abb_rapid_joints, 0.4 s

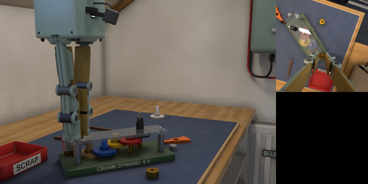R joints 2 52 84 0 44 -11, 928 -28 103, 0 0 -100, -16 99 0, 24. Torso joints 153. Camera 570 426 259, 44 -88 -16, -89 -45 0
MoveAbsJ [1.8,52.0,83.7,0.0,44.5,-10.8], vmax, fine, tool0;
g_MoveTo 23.5;
Set_torso [153.3];

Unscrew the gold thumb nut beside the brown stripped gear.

MoveAbsJ [1.8,52.0,83.9,0.0,44.3,-48.2], vmax, fine, tool0;
g_MoveTo 14.8;
